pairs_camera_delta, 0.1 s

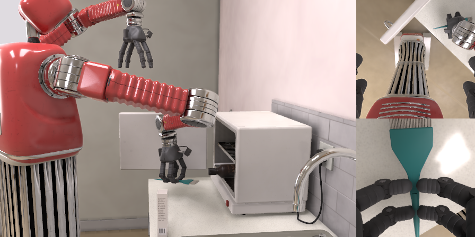R -13 247 1274, 12 98 13, -52 18 -84, 4, tips 18 -11 130, 18 9 130, -18 9 130, -18 -9 130. L -171 -213 1307, 0 99 16, 72 11 -69, 126, tips 18 74 147, 18 -74 147, -18 -74 147, -18 74 147. Camera 506, 0 -99 -16

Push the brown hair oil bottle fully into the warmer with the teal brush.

R: position x=-6 y=-7 z=-9 rotation rx=-1.0 ry=-12.1 rz=-2.9 grip=-4 thumb thumb_x=+0 thumb_y=+1 thumb_z=-1 index index_x=+0 index_y=-2 index_z=-1 middle middle_x=+0 middle_y=-4 middle_z=-2 ring ring_x=+0 ring_y=+4 ring_z=-2 | L: position x=+0 y=+0 z=-1 rotation rx=+0.1 ry=+0.0 rz=-0.1
